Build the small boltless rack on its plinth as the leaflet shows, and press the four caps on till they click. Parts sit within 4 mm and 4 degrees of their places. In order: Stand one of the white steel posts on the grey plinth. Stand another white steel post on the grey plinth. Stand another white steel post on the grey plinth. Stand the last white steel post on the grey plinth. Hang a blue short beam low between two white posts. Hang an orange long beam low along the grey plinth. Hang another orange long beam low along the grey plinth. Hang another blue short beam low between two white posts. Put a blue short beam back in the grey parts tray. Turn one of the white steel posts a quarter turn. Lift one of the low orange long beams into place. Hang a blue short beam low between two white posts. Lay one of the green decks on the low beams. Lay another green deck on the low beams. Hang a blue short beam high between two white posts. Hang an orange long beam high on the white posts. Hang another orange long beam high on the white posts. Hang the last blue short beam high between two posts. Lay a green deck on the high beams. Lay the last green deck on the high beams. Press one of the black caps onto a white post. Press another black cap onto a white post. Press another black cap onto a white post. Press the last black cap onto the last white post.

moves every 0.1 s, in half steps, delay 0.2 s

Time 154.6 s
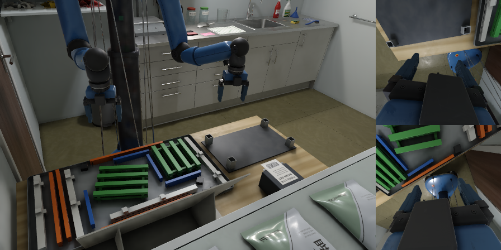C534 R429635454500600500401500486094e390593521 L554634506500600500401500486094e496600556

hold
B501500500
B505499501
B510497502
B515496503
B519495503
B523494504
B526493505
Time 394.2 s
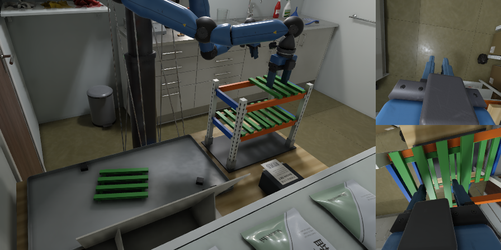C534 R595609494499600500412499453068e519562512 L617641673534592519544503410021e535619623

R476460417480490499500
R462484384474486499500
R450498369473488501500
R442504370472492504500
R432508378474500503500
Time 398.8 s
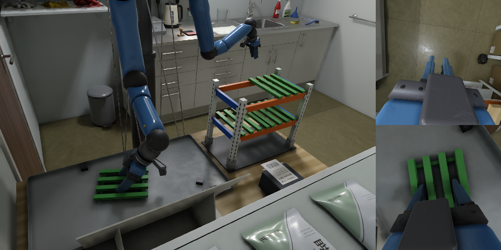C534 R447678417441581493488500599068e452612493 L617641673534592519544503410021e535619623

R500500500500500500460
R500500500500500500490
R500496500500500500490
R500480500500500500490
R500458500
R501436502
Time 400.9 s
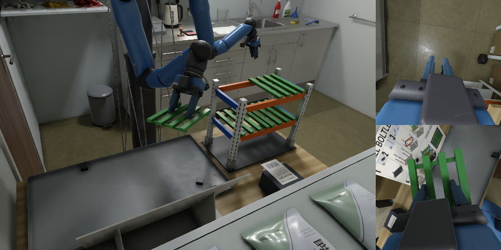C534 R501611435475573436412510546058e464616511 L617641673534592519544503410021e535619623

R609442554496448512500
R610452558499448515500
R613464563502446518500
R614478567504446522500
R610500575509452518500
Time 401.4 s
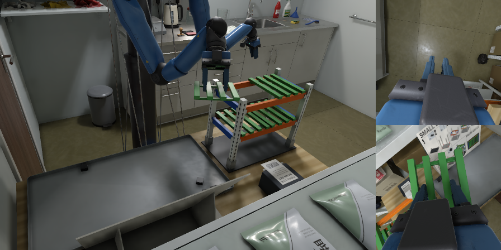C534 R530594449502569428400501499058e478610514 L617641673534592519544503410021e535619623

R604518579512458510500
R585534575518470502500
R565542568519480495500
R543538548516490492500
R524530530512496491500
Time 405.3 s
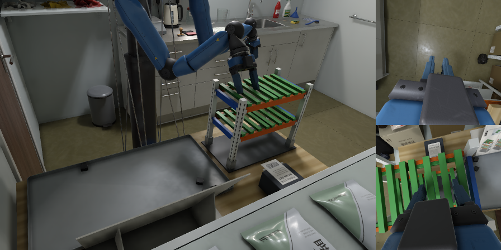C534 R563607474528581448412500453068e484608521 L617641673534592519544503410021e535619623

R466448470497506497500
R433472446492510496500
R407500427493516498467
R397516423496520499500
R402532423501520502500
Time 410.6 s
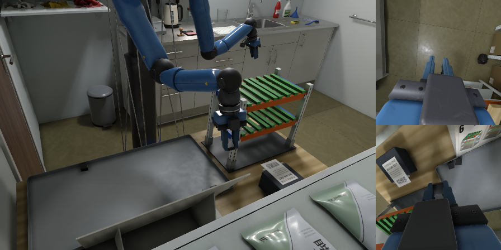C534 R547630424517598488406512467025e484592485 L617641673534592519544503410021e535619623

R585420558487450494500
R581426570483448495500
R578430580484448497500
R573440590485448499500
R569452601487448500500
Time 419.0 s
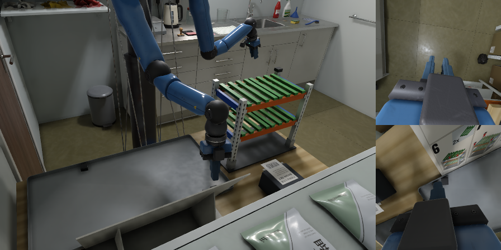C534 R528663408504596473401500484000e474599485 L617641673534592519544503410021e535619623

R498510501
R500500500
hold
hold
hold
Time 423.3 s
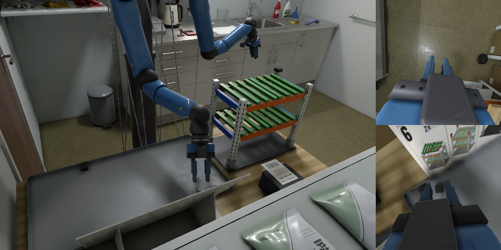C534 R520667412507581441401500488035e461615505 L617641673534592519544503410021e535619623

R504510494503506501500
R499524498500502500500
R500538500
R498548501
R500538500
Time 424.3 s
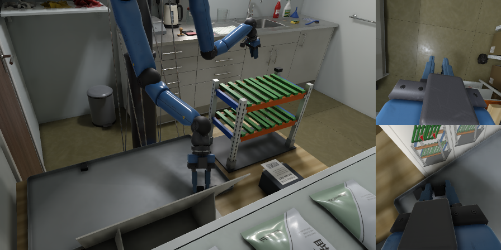C534 R521678411504581442400500492035e464613502 L617641673534592519544503410021e535619623

hold
hold
hold
R500498500
R500480500
R500456500
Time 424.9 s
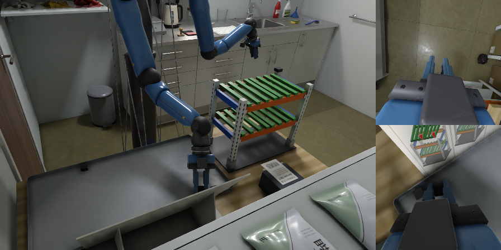C534 R520678411504581441400500492025e464613502 L617641673534592519544503410021e535619623

R500434500
R503414501
R515394505497494499500
R529382511497488499500
R541378519497484497500
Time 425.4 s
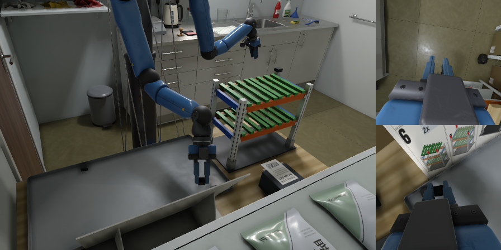C534 R521662411505581441400500492025e463614504 L617641673534592519544503410021e535619623

R549376523494482496500
R552374526493480494500
R553374529493478492500
R557378534489476493500
R561382537488476496500
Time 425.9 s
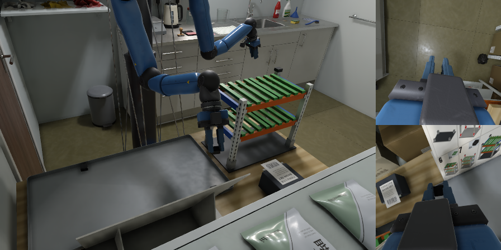C534 R531631416517578440403503477025e467612504 L617641673534592519544503410021e535619623

R564390547487478500500
R566404557489480504500
R553436574501486508500
R535466585515490512500
R515488571521494510500
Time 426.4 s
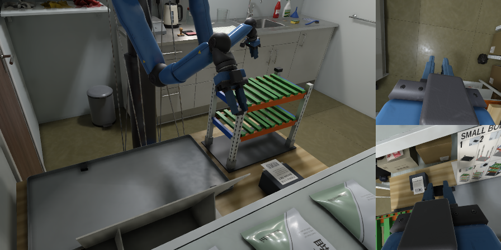C534 R550599430531571437410500456025e480606503 L617641673534592519544503410021e535619623

R503502548518498508500
R500506523510500505500
R500504506
hold
L500500500
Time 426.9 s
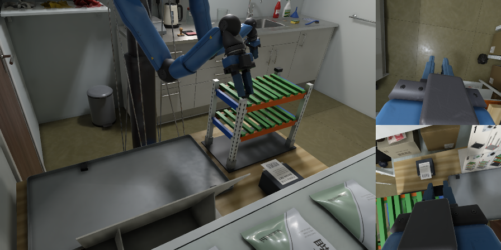C534 R553597445528581448412500452025e485603505 L617641673534592519544503410021e535619623

hold
hold
hold
R499504503
R501508504
R501508504
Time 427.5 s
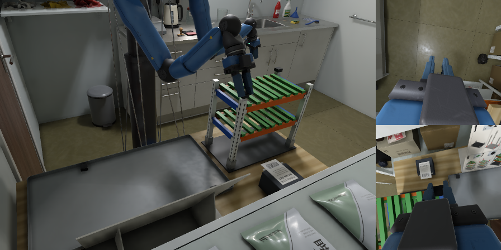C534 R553597445528581448412500452025e485603505 L617641673534592519544503410021e535619623

R501510502
R500512500
R500514500
R498516501
R498518501
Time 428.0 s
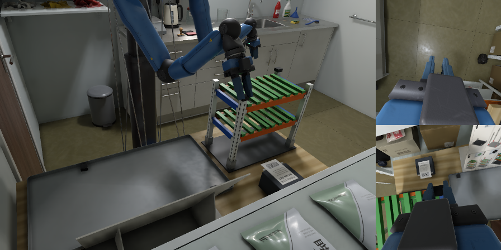C534 R553600445528581448412500453025e484604506 L617641673534592519544503410021e535619623

R500516500
R500518500
R500522500
R499524498
R501524497
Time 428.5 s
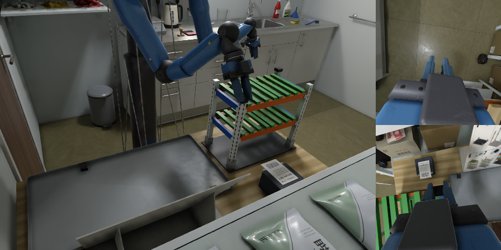C534 R553602445529580447412500453025e482605506 L617641673534592519544502410021e535619623

R501522497
R501514497
R501506497
R501502497
R501498497
hold
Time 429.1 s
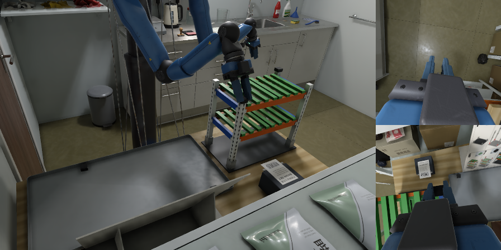C534 R553603445528580448412500453025e482605506 L617641673534592519544502410021e535619623

hold
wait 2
R498498501500500500510
hold
hold
R501498502
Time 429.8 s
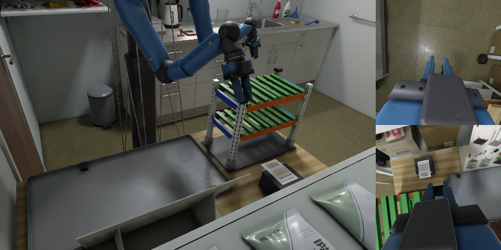C534 R553603445528581448412500452025e482605506 L617641673534592519544503410021e535619623

hold
hold
R500496500
R500478500
R495458498
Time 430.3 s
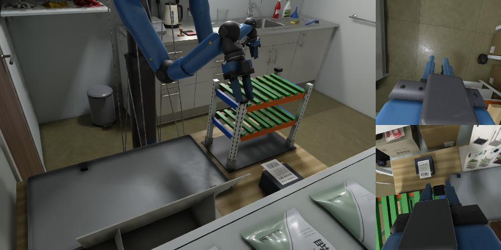C534 R553602445528581448412500453035e483605506 L617641673534592519544503410021e535619623

R476450492500504500500
R453458481501510502500
R422502473504514505500
R402554470507514508500
R404594476512508509500
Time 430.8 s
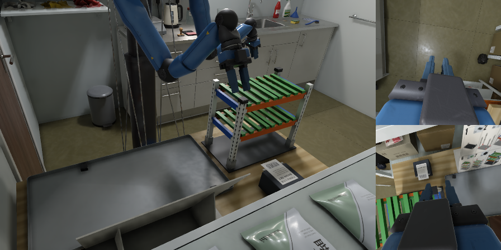C534 R544594442524582447409499458035e483603502 L617641673534592519544503410021e535619623

R417612483515502507500
R426622491518500504500
R432620495517500500500
R439610497515500499500
R448596498513500500500
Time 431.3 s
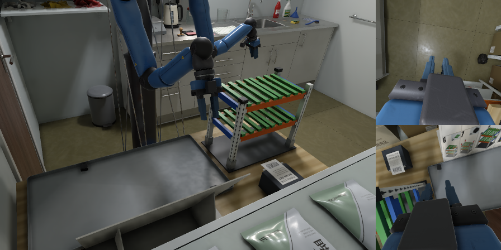C534 R523621438518589458408500461035e466613506 L617641673534592519544503410021e535619623

R461570497510500498500
R474544499506500498500
R487520498
R496506499
hold
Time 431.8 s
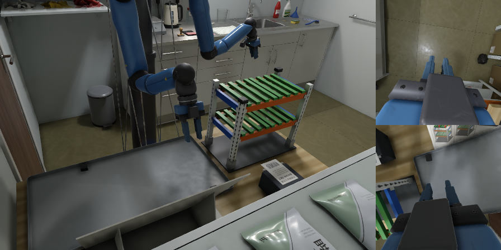C534 R511641437519592466408505461035e453619513 L617641673534592519544503410021e535619623

hold
B500499499
B500494496
B499485490
R497500497502500499500 B498475484
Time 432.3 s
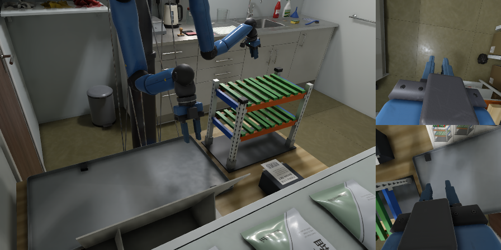C534 R511641437519592465408505461035e452619513 L617641672534592519544502410021e535619623

R493502494 B498465477
B497457471
B496451467
B496447465
B496444463
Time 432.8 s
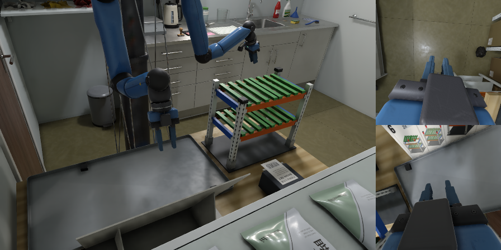C534 R481641419516592464405505470035e429619500 L609641644535592516535503407021e522619602

B495444462
B495446463
B496449466
B497455470
B497462474
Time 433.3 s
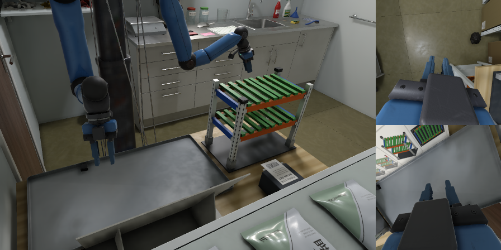C534 R433641399511592463401505484035e394619487 L591640604537592511522503403021e500619575

B498471480
B499481487
B500491494
hold
hold
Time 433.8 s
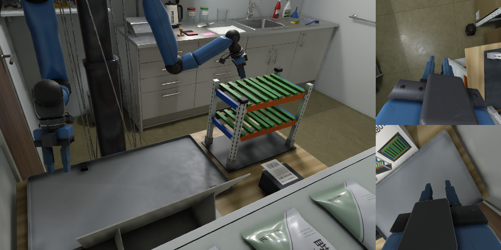C534 R410641392509592462401505490035e377619482 L581640586538592509516503401021e489619563

hold
hold
hold
hold
hold
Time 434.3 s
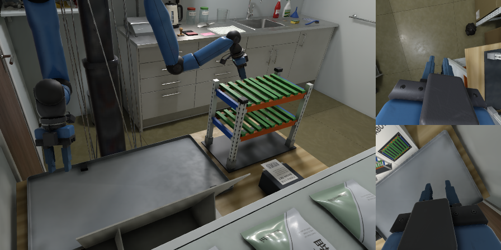C534 R411641393508592462401505490035e377619482 L582641586538592508516503401021e489619563

hold
hold
R499510520503496501500
R495522544503492503500
R493538573506488504500
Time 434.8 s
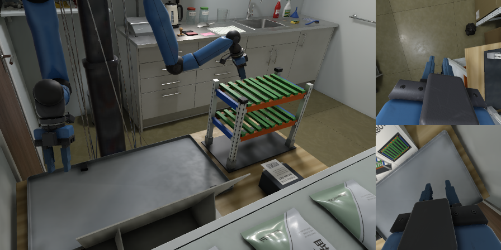C534 R411641393508592462401505490035e377619482 L582641586538592508516503401021e489619563

R493550596508484505500
R491558616511480507500
R492562622511478507500
R492564612511478507500
R492562595510482505500
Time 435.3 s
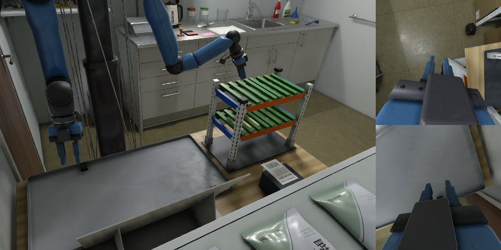C534 R409654417509595470403501476035e371623500 L582641586538592508516503401021e489619563

R494552560507488502500
R497540527504494501500
R499522509
hold
hold
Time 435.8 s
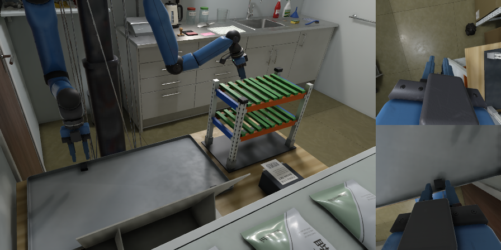C534 R408668435509597477407500464035e361622516 L582641586538592508516503401021e489619563

hold
hold
hold
hold
R504512501
R508526504500502500500
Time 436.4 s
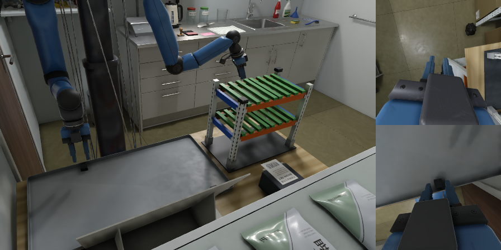C534 R408668435509597477407500464035e361622516 L582641586538592508516503401021e489619563

R505536502
R501540502
R498534501
R498526501
R500518500
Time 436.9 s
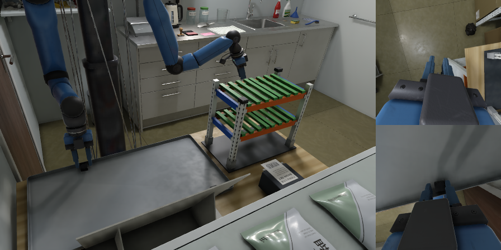C534 R409677436509597477406500465035e361622516 L582641586538592508516503401021e489619563

R500512500500500500465
hold
R500502500
hold
hold
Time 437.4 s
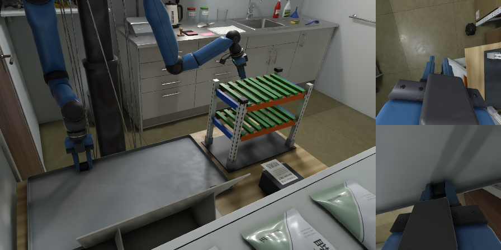C534 R409680436509597477406500465027e361622516 L582641586538592508516503401021e489619563

hold
R500498500
R500482500
R502458499
R503434501
R511418502502496499500
R545416511505482496500
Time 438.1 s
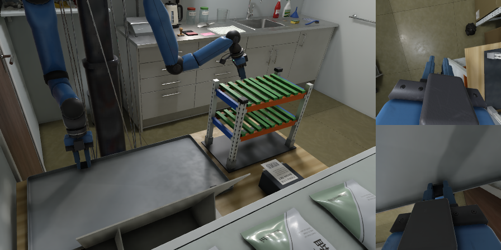C534 R409673436509597477406500465025e361622516 L582641586538592508516503401021e489619563

R582420521508468493500
R607430529510460492500
R619438533511454490500
R623442538509452488500
R624444542506454487500
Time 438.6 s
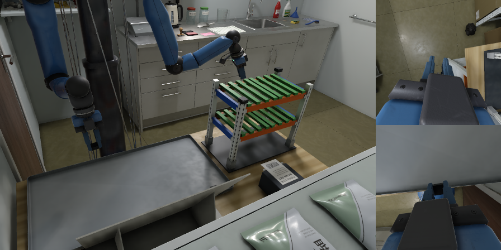C534 R428652441518597486418507443025e369623504 L582641586538592508516503401021e489619563

R623446545506454487500
R621444545506454487500
R619444546503454486500
R619444546503454484500
R620442548501456485500
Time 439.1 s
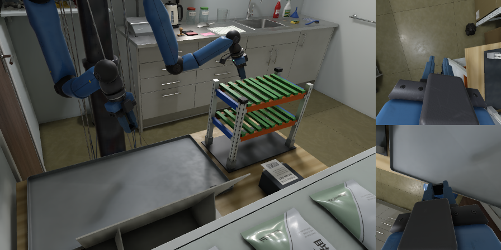C534 R457639451530595500447517417025e384620494 L582641586538592508516503401021e489619563

R618442548499458485500
R616440549497458486500
R612440551496458489500
R607442548495458493500
R600446546493460498500
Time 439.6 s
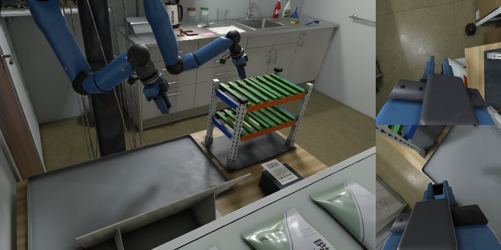C534 R492621465539591515490520402025e411609486 L582641586538592508516503401021e489619563

R585452541490464502500
R573458537489468504500
R563464532487472505500
R553468528487476505500
R543472525489480504500
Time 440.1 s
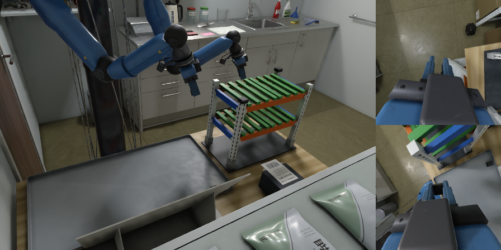C534 R514610475533592520521513403025e429595485 L582641586538592508516503401021e489619563

R538474522491482503500
R537476519489484504500
R535476519489484504500
R530478517491486503500
R524482514492488503500
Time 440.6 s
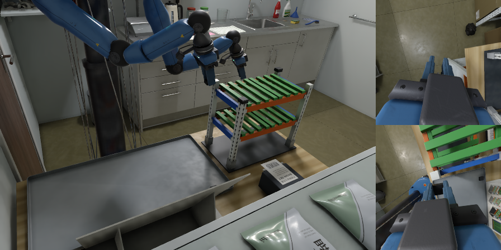C534 R528602482524596515541504409025e444577490 L582641586538592508516503401021e489619563

R514490508494492502500
R505496502
hold
hold
hold
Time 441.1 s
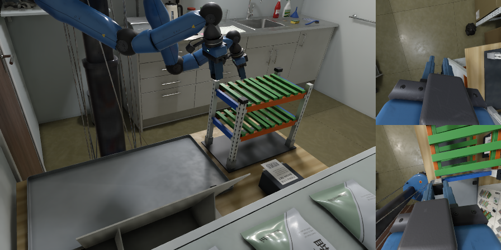C534 R532599484521597511548500412025e447572491 L582641586538592508516503401021e489619563

hold
hold
R501504502
R503508503
R503510503
R501508502
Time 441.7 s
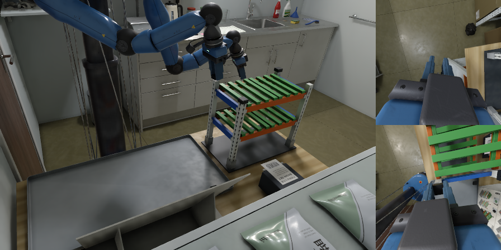C534 R533600485521597512548500412025e447572492 L582641586538592508516503401021e489619563

R500510500
R500514500
R498518501
R498518501
R500516500
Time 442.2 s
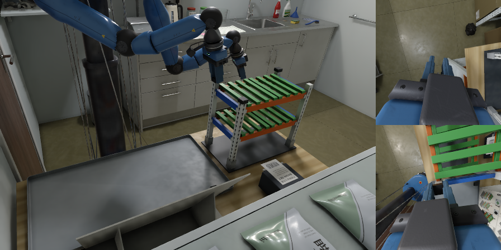C534 R533603485521597512548500412025e447573492 L582641586538592508516503401021e489619563

R497522499
R497526499
R499526498
hold
hold
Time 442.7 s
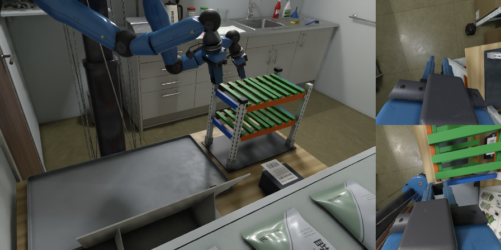C534 R533604485522597512548500412025e446574492 L582640587538592508516502401021e489619563

R499518498
R499510498
R499504498
R499502498
R497500499
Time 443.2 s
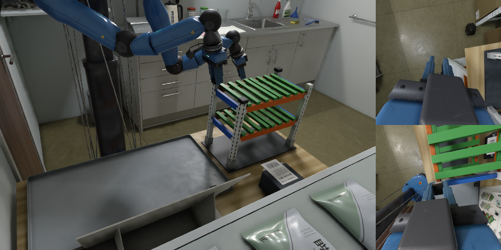C534 R533604485522597512548500412025e446574492 L582641586538592508516502401021e489619563

hold
hold
hold
R500500500498500501510
hold
hold
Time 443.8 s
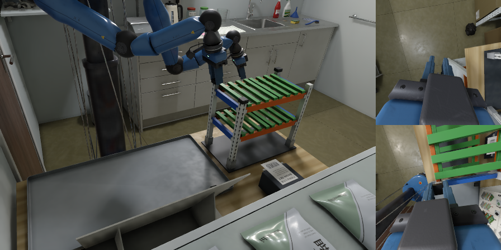C534 R533604485522597512548500412025e446574492 L582641586538592508516503401021e489619563

R497500499501500502500
hold
hold
R500488500 L500494489499500498500
R500470500 L500482472498502494500
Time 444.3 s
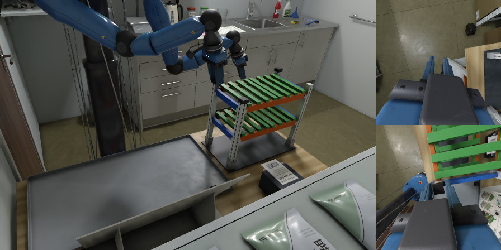C534 R533604485521597512548500412035e446574492 L582641586538592508516503401021e489619563

R499456498502502499500 L500466449497504491500
R498450494504502499500 L499452422493508486500
R496458484511504500500 L500440400491510480500
R495476474521506499500 L499430387489510476500
R489494464527508499500 L497426382487512477500
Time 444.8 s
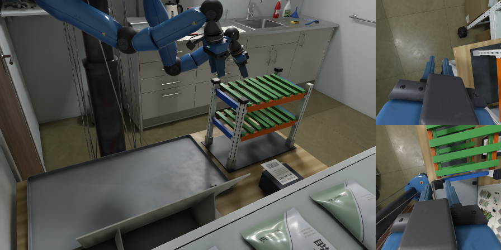C534 R533593484521596515546504411035e448569490 L582630570548587502511496401021e486620559

R484504455534510500500 L496424378487514477500
R474516441539514503500 L495426376487514475513
R461524427542516504500 L495428376487516475500
R445534420539518503500 L493432375487518477500
R433546416530522502500 L489436372488520479500
